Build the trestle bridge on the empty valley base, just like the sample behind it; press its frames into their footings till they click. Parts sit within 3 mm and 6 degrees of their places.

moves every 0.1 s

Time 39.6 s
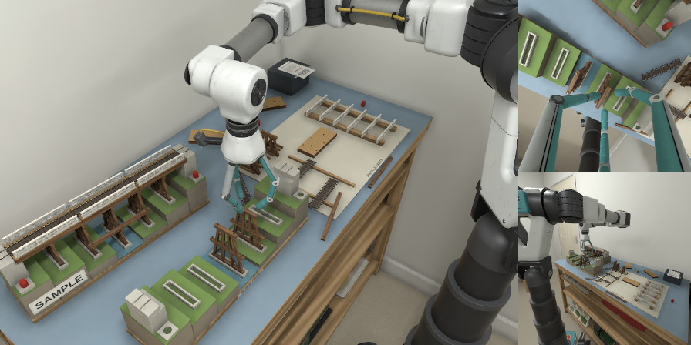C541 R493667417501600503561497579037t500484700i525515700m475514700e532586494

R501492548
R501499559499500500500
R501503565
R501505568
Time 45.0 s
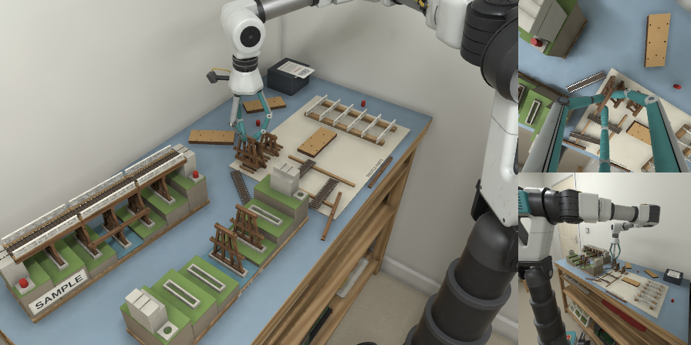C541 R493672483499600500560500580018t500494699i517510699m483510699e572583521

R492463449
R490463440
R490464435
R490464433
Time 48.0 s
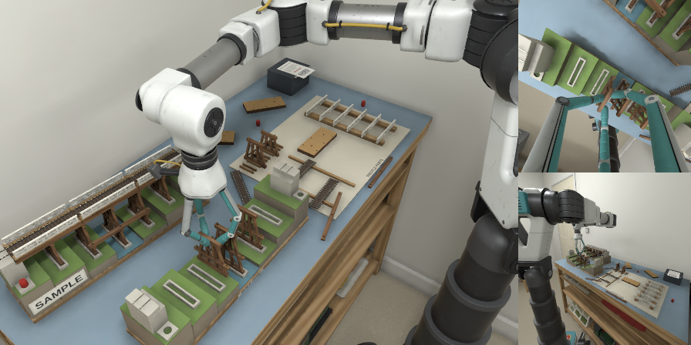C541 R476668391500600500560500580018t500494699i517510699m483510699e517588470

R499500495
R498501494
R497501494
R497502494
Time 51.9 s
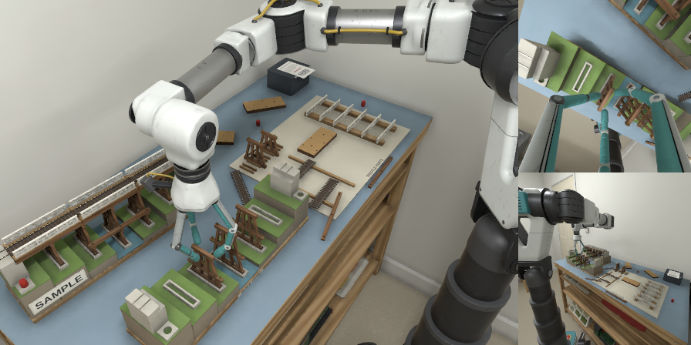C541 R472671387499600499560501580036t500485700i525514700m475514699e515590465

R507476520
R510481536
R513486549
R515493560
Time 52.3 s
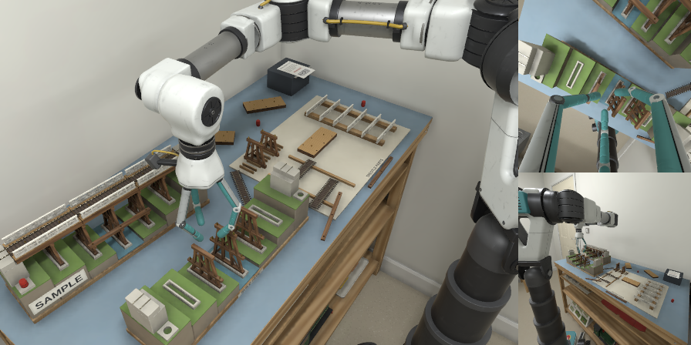C541 R475665396499600499560501580036t500485700i525514700m475514699e519587474

R517497566
R517500569
R518502569501500499500
R518504569
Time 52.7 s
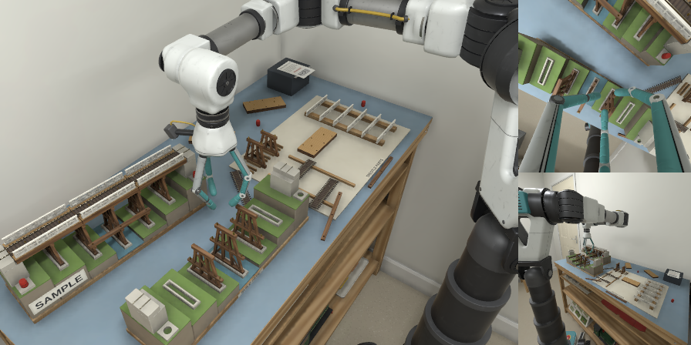C541 R480665418499600499560502580036t500485700i525514700m475514699e530586492

R518505569
R518507569501501499500
R518508569e549497541
R518509569e549496537
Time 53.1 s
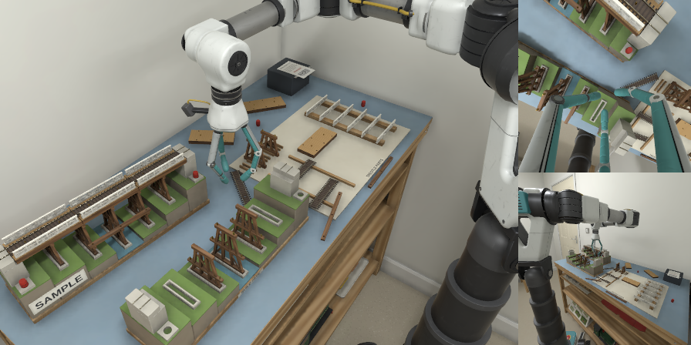C541 R485667440499600500561501579036t500485700i525514700m475514699e545586506

R517509569e551494535
R518509569
R517508569
R518508569
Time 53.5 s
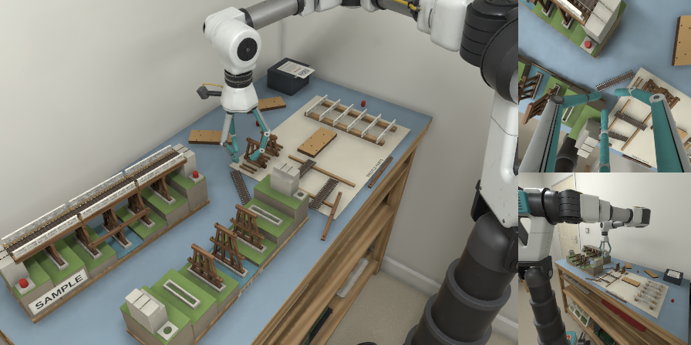C541 R491670462500600500561501579036t500485700i525514700m475514699e561584516

R517508568
R516508563
R515508557
R513509547
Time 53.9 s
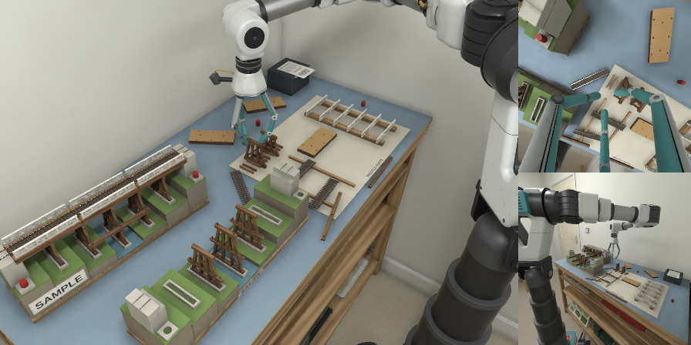C541 R496673483500600500561500579036t500485700i525514700m475514699e574583522

R510510538
R507511525
R505511514
R503508505
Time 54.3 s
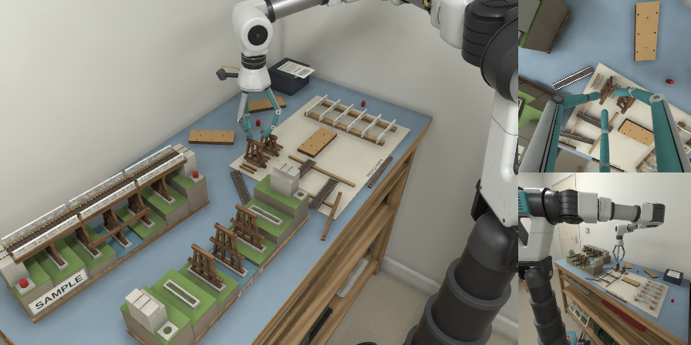C541 R498677493500600500561500579036t500485700i525514700m475514699e579583523

hold
R501501499
hold
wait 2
R501500498
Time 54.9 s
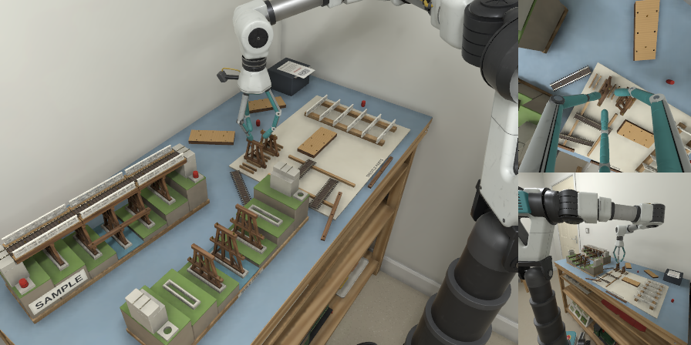C541 R498678494500600500561500579036t500485700i525514700m475514699e580583523

R501502498
R501504497
R501506497
R501506498
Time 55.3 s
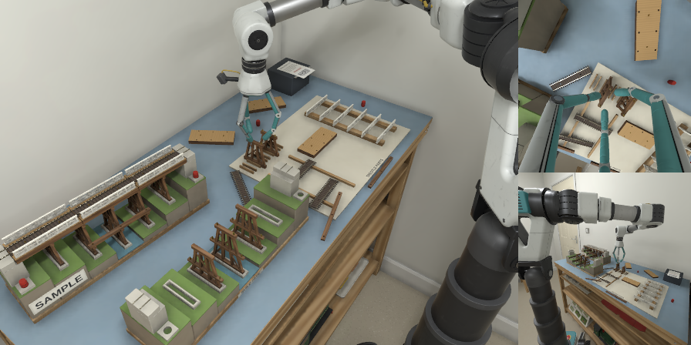C541 R498680493500600500561500579036t500485700i525514700m475514699e579583523

R501507499500499500500
R501506499
R501506499
R501506499
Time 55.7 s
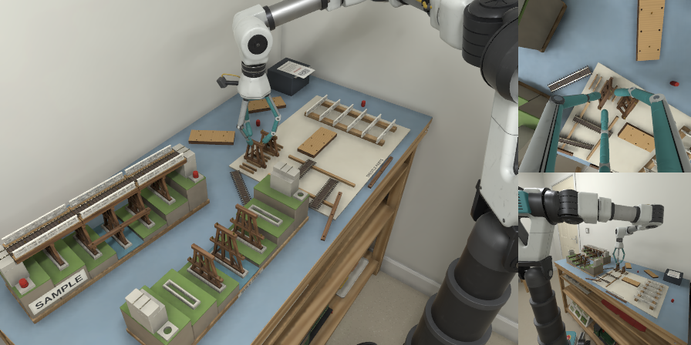C541 R498682493500600500560500580036t500485700i525514700m475514699e578584523

R502506499
R502506499
hold
hold
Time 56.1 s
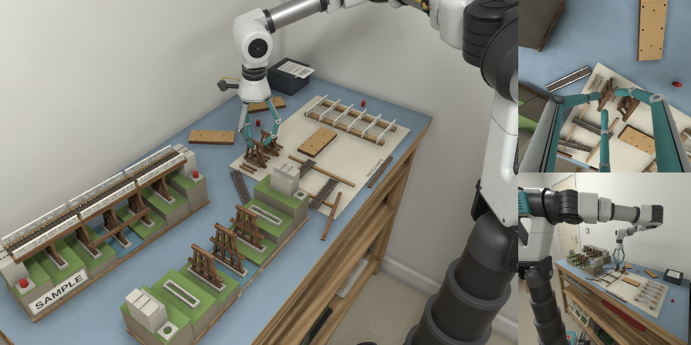C541 R498685493500600500560500580036t500485700i525514700m475514699e578584523

hold
hold
Rt500506499i495497500m505497500
hold
Rt500506499i495497500m505497500
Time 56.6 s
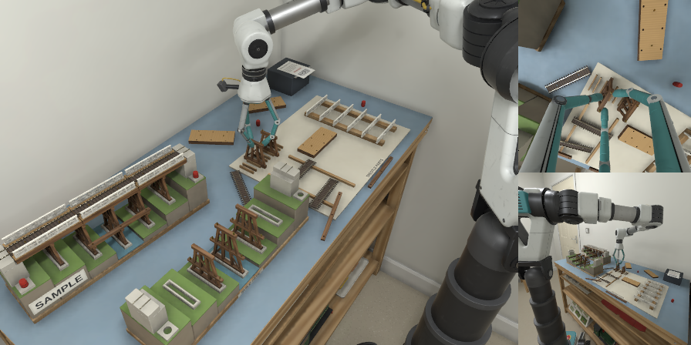C541 R498685493500600500560500580026t500490699i521512700m479512699e578584523

Rt500506499i496498500m504498500
Rt500506499
Rt500506499
Rt500506499i497497499m503497499
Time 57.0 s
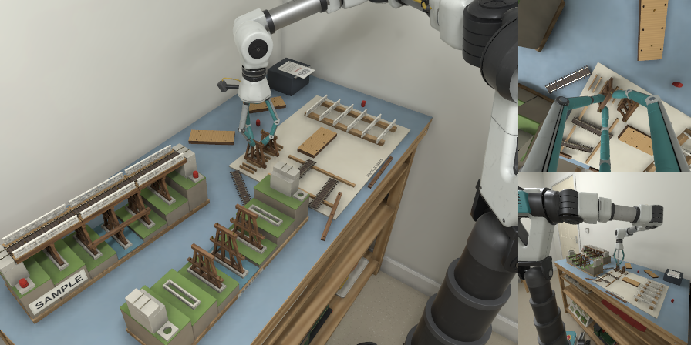C541 R498685493500600500560500580021t500494699i519512700m482512700e578584523

Rt500506499i496495499m504495499
Rt500507498i495493498m504493499
Rt500509497i495492498m504492499
Rt500510496i497491498m503492499
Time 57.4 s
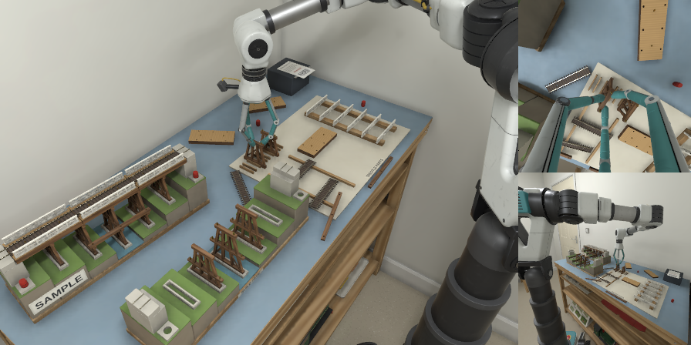C541 R498685493500600500560500580018t500494699i517511700m483511700e578584523

Rm503491498
hold
hold
R501493498
R501487498
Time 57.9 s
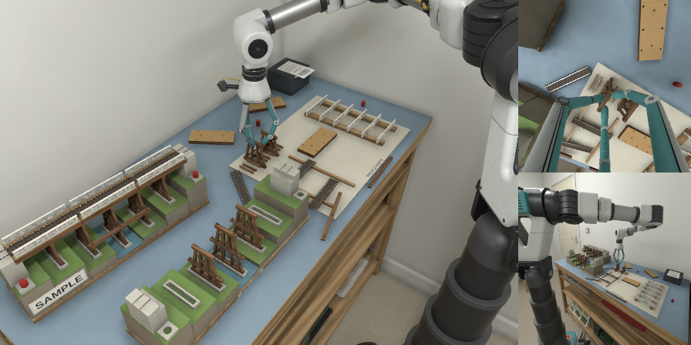C541 R498685493500600500560500580018t500494699i517510700m483510700e578584523

R501478498
R502470496
R503462490
R504455482
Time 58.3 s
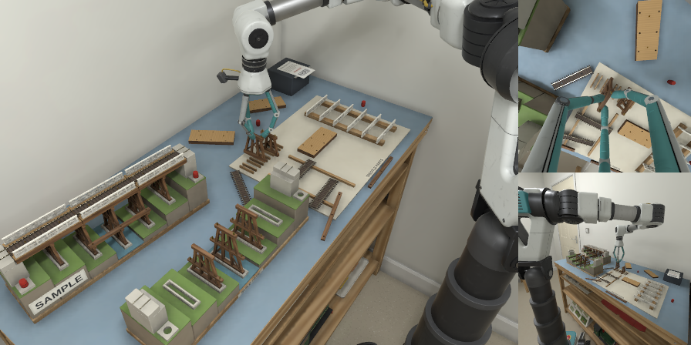C541 R498677492500600500560500580018t500494699i517510700m483510700e580583523

R505451470
R507449460501500499500
R508449452
R509450448
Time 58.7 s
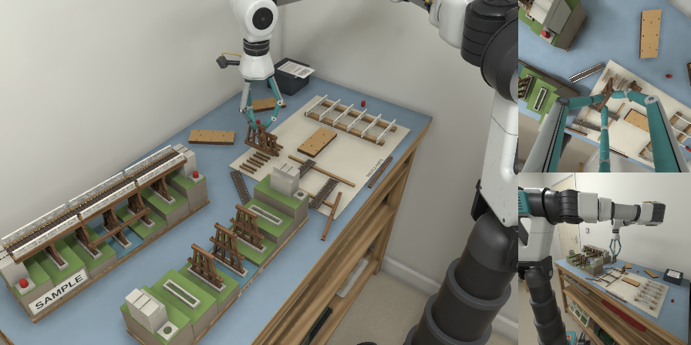C541 R500662482500600500560500580018t500494699i517510700m483510700e578581523

R510451447e481493495
R511452446e478492493
R511456443
R511464439
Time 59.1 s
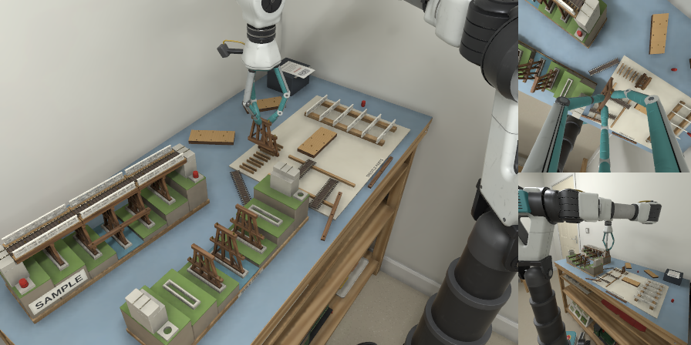C541 R502647465500600501560500580018t500494699i517510700m483510700e571579521

R511481436
R512500435
R512521439e466504483
R511537447
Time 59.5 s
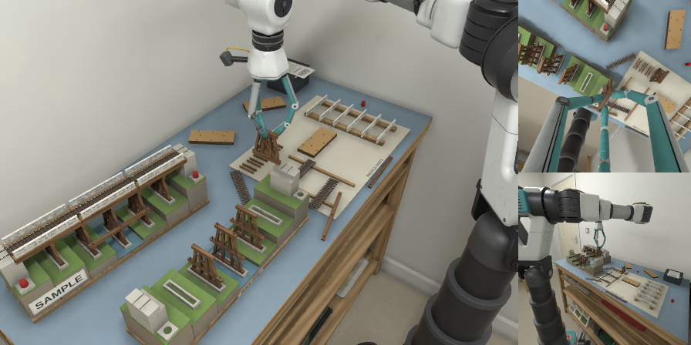C541 R506644445500600501560499580018t500494699i517510700m483510700e558579515

R508545459499501500500
R507547470
R505544481
R504538489
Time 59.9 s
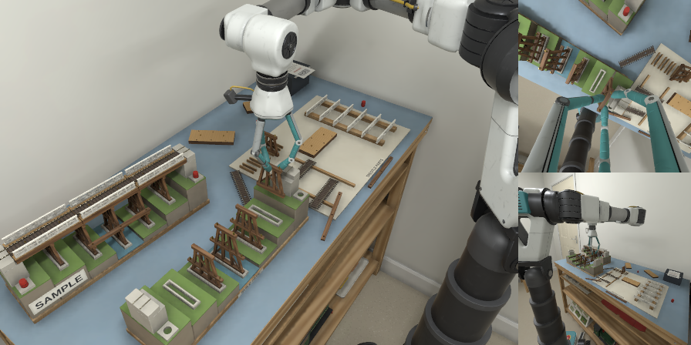C541 R507659434501600501561499579018t500494699i517510700m483510700e551583510

R502530495
R501521498
R501512499
hold
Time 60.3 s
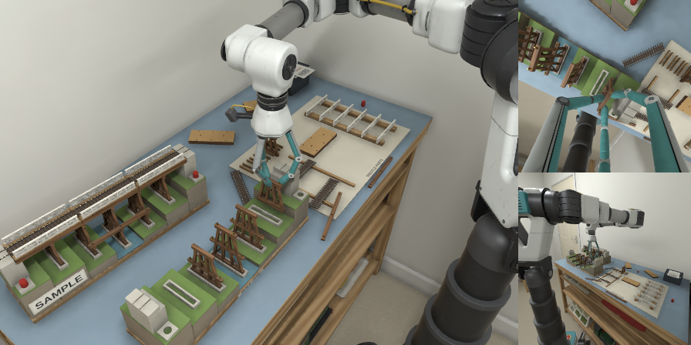C541 R508667433501600500561499579018t500494699i517510700m483510700e550586510

hold
hold
hold
R500500498
R499500496
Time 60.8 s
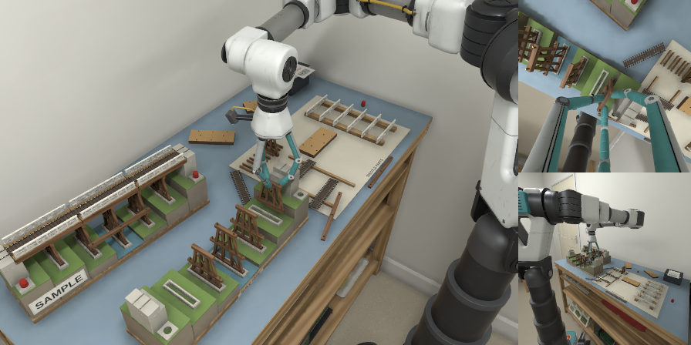C541 R507668433501600500561500579018t500494699i517510700m483510700e550587510

R498501494
R497501493500499500500
R497501493
R497501493
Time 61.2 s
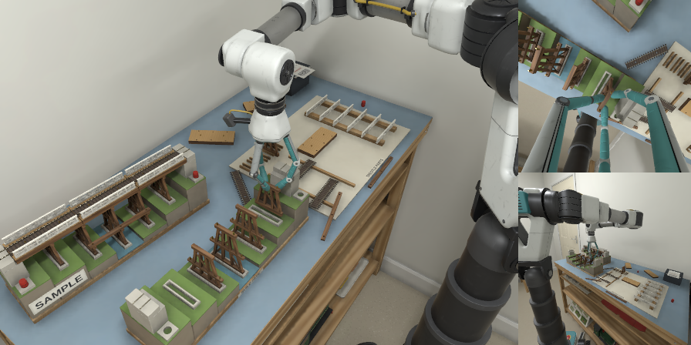C541 R506669431501600500560500580018t500494699i517510700m483510700e548587508

R497501493
R497501493
R496502493501499500500
R497502493
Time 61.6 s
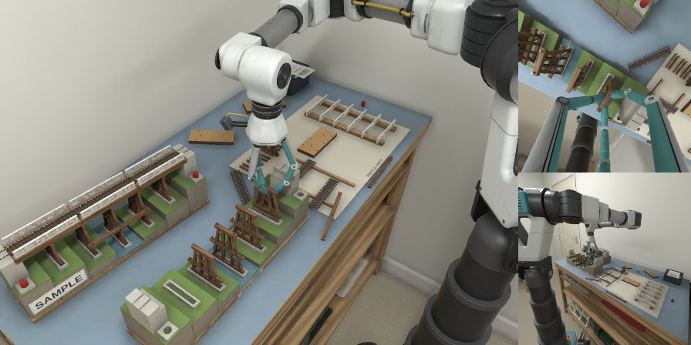C541 R505669429501600500560499580018t500494699i517510700m483510700e546588507

R498502495
R500502497
R501502499
R501503499
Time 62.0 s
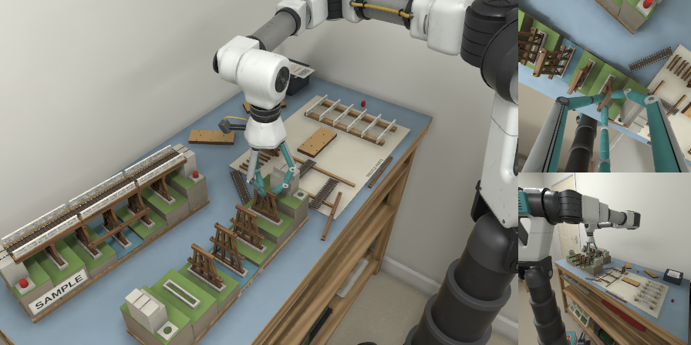C541 R504670429501600501559499580018t500494699i517510700m483510700e545588506

R501505499
R501506499
R501506499
R501505499
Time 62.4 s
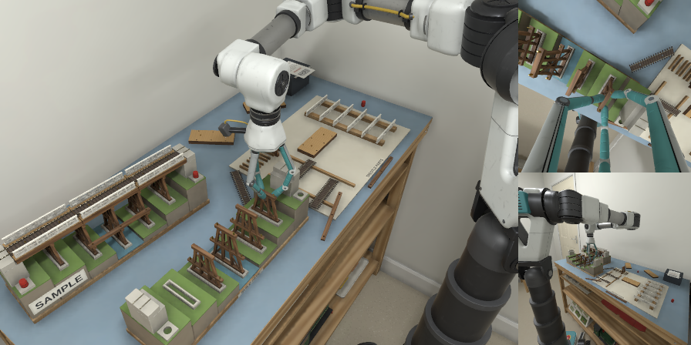C541 R504672429501600501559499580018t500494699i517510699m483510700e545589505

hold
R501499499
hold
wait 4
Rt500494501i505503500m495503500
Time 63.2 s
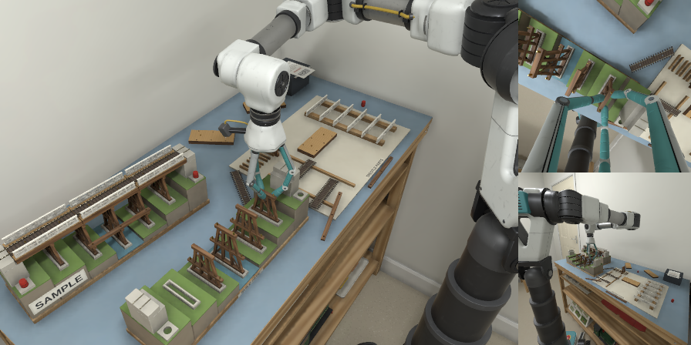C541 R504673429501600501559499580018t500494699i517510699m483510700e545589506

Rt500497499
Rt500497499i504502499m496502499
Rt500496499i505502499m495503499
Rt500493501i504502500m496502500
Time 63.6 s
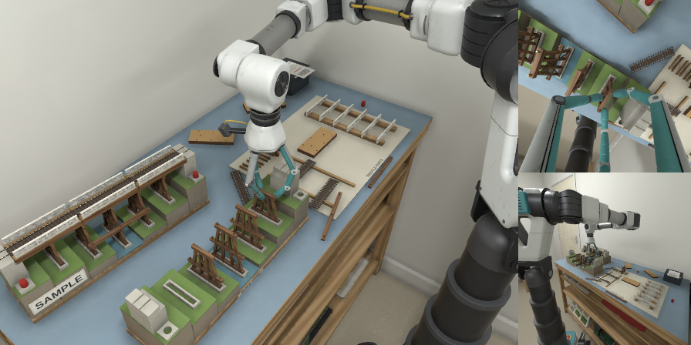C541 R504673429501600501559499580031t500488698i523513699m477514699e545589506

hold
hold
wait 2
R502491499
R502484500t500501500
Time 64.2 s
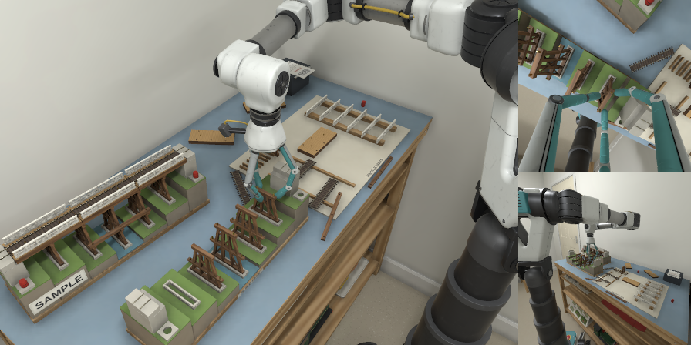C541 R504672429501600501559499580037t500484699i525515699m475515699e545589506

R502475506
R502472514
R503473529
R504478543
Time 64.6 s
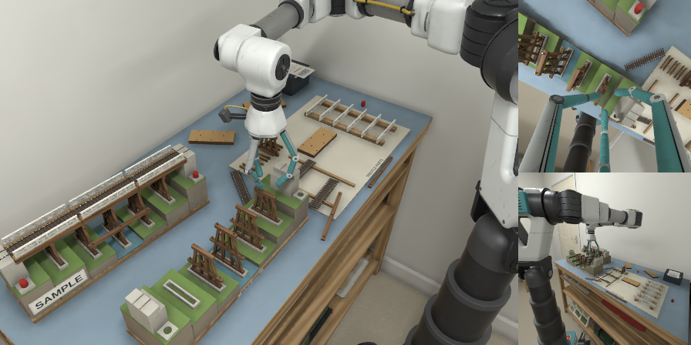C541 R504665433501600501560499580036t500485699i525515699m475514699e548586508

R505486556500501500500
R505492564
R505499567
R505505568
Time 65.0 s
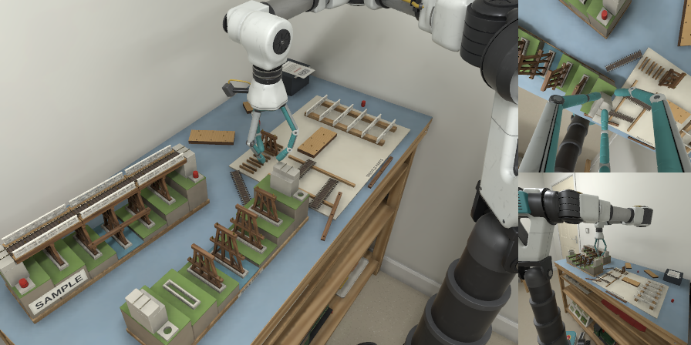C541 R505661452500600500560500580036t500485699i525515699m475514699e564584518

R505512567
R505516567500501501500
R505518567
R505519566
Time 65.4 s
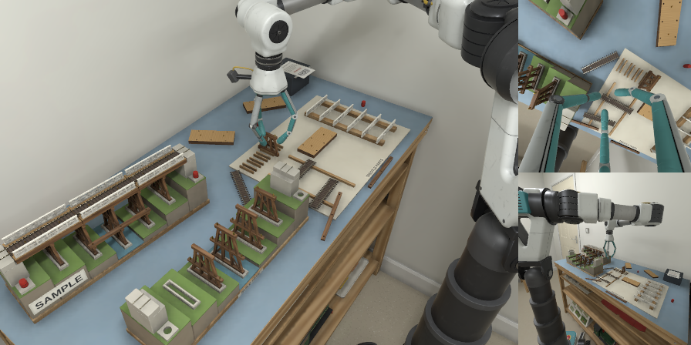C541 R507666473500600500561500579036t500485699i525515699m475514699e579582523

R505519565
R505519564
R505519559
R504518553
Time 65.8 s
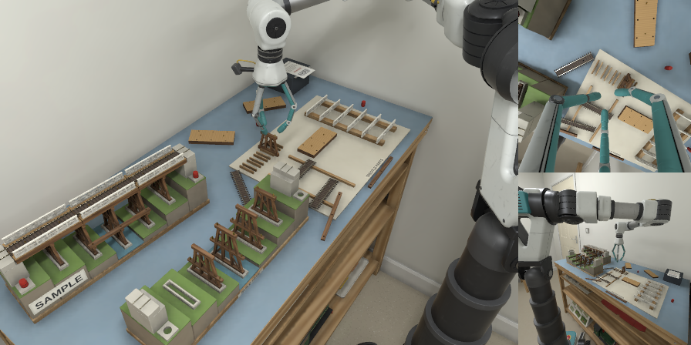C541 R508673494500600500561500579036t500485699i525515699m475515699e589580525

R504519542
R503519532
R502517519
R502514509
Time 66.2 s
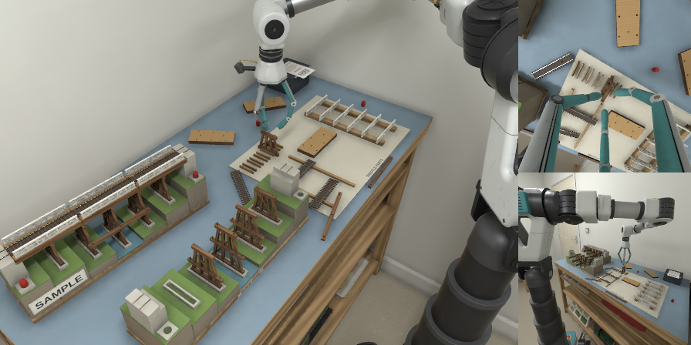C541 R509679506500600500561500579036t500485699i525515699m475515699e592580526

R502509502
R501505499
hold
hold
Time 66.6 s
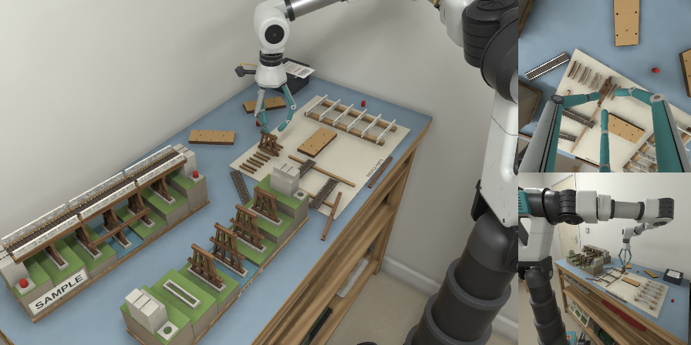C541 R509682507500600500561500579036t500485699i525515699m475515699e592580526

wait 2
R501500498500501500500
R500502498
R499504498
R498505498
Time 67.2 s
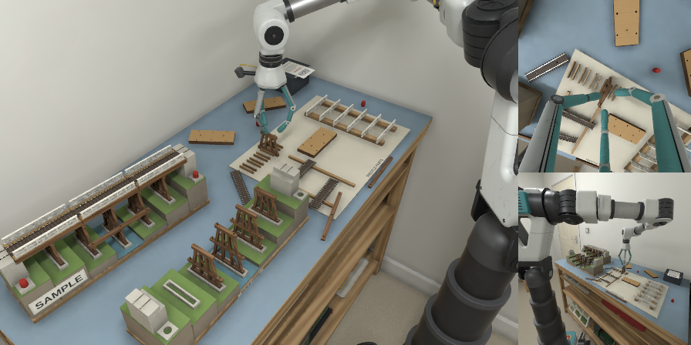C541 R509683506500600500562500579036t500485699i525515699m475515699e591580526

R499506498
R500506499
R501506499
R501506499
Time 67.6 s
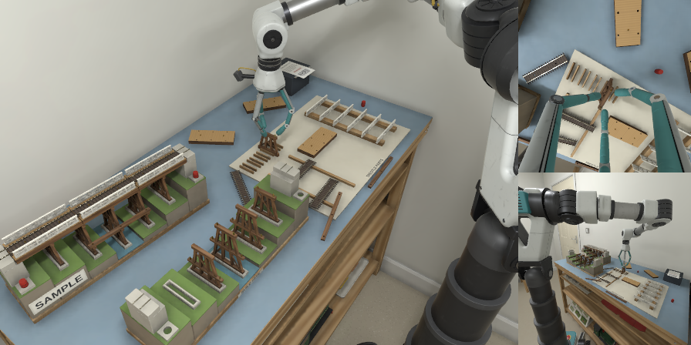C541 R508685506500600500562500579036t500485699i525515699m475515699e590581525

R502506499
R502506499
R501505499
hold
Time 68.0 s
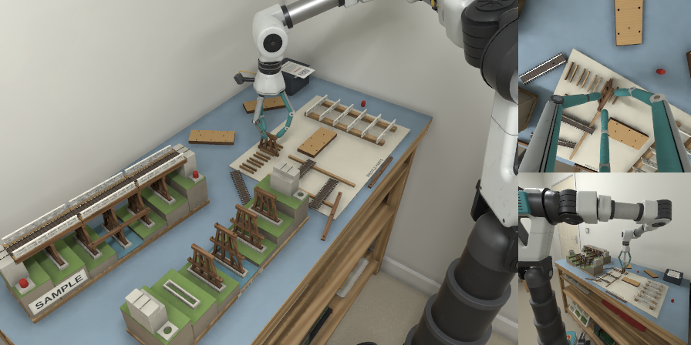C541 R508687506500600500562500579036t500485699i525515699m475515699e589582525

hold
hold
hold
Rt500505500i496497501m505497501
hold
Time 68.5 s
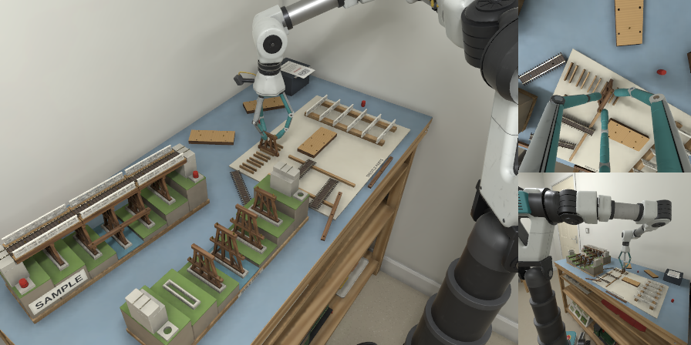C541 R508688506500600500562500579031t500488699i523513700m477513700e589582525

Rt500505500i495497500m505497500
Rt500506499i495497499m504497499
Rt500506499i496498500
Rt500507499
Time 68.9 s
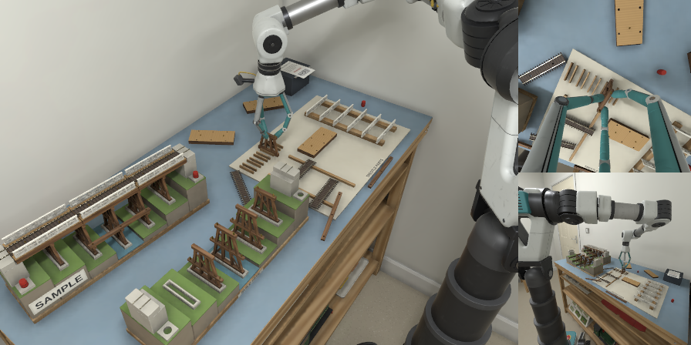C541 R508688506500600500562500579021t500493699i518511700m481511700e589582525

Rt500507498i497498500m503498500
Rt500508497i496496499m505496499
Rt500510496i496494498m505494499
Ri496492497m505493498
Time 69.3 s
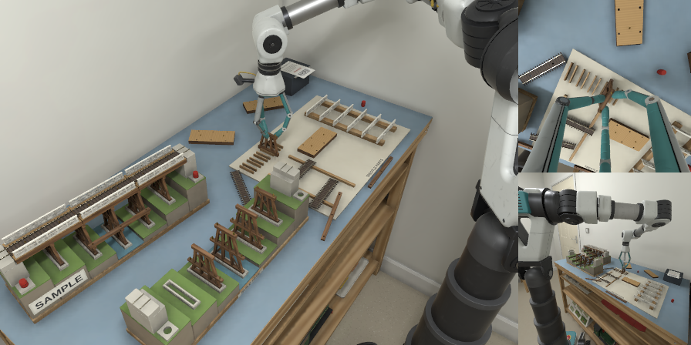C541 R508688506500600500562500579018t500495698i517512700m483512700e589582525

Ri496491498m504491498
Ri497490498m504490498
hold
hold
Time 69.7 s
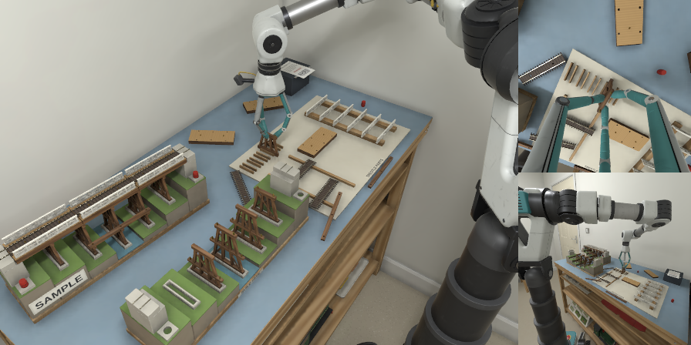C541 R508688506500600500562500579018t500494699i517510700m483511700e589582525

R502492499
R501486498
R500476493
R497471486
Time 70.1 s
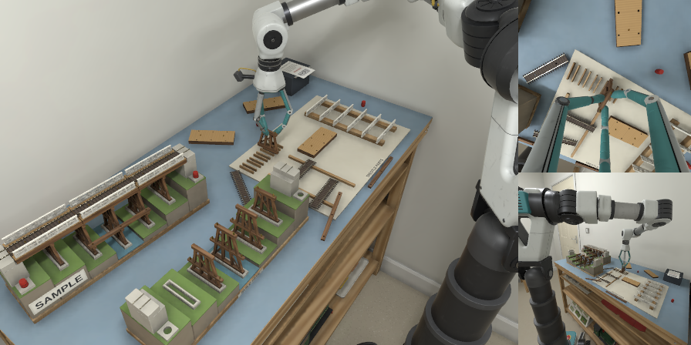C541 R508684506500600500562500579018t500494699i517510700m483511700e590581525

R492468473
R488469459
R483471446
R481472437e465505493
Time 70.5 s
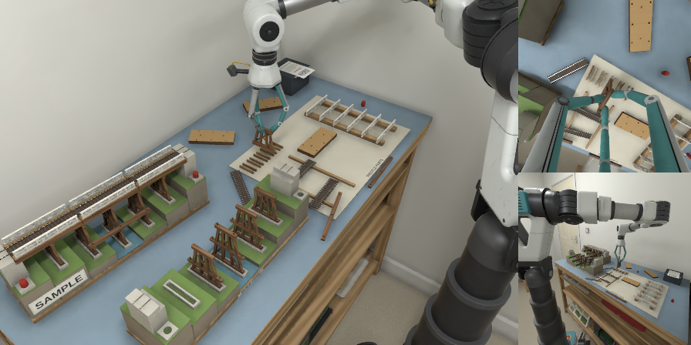C541 R504674493500600500562500579018t500494699i517510700m483511700e586581525

R479473432e459505490
R479473430e455503487
R479473430
R479473430
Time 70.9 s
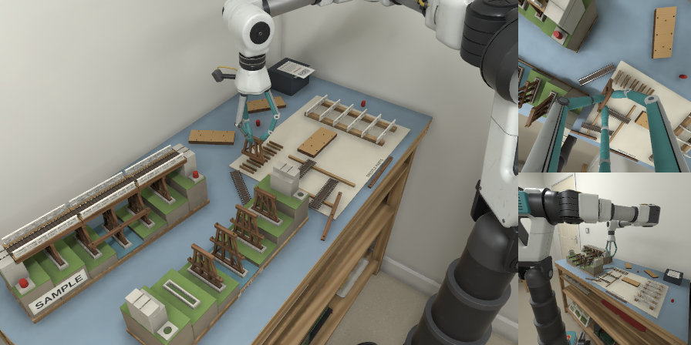C541 R496666472500600500562500579018t500494699i517510700m483511700e572583521

R479473430
R479473429
R479473429
R478473429e448495467
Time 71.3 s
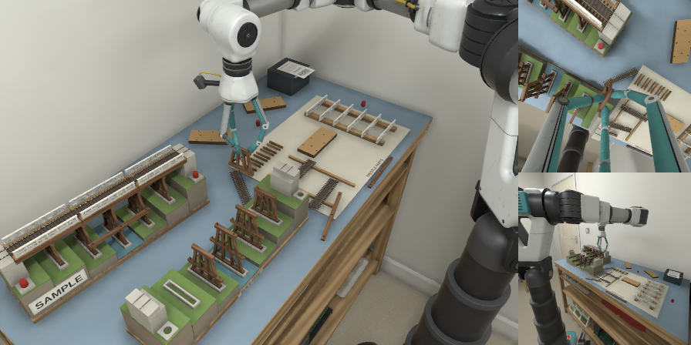C541 R489658450500600500562500579018t500494699i517510700m483511700e555584513

R478474430e448495462
R478474430e449493458
R479477429
R479480428
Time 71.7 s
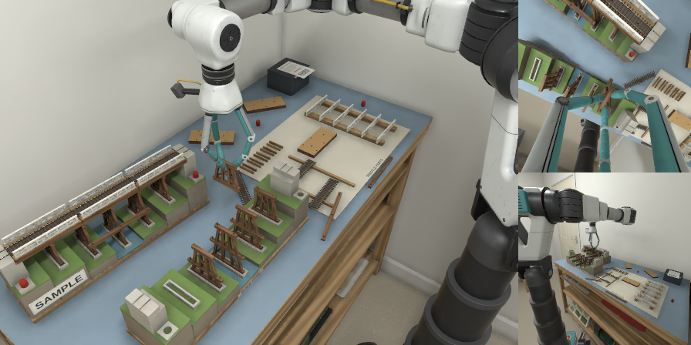C541 R481651428500600500562500579018t500494699i517510700m483511700e537582499

R478485427
R478489426499499501500
R477494426
R478498426
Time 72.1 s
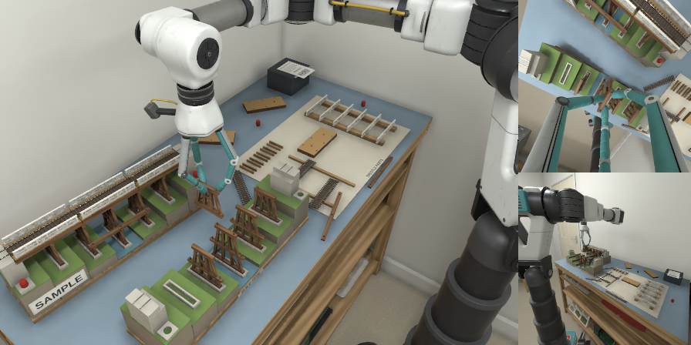C541 R474648405500600500561500579018t500494699i517510700m483511700e523581482

R478505427
R479512430
R483525441
R487536454
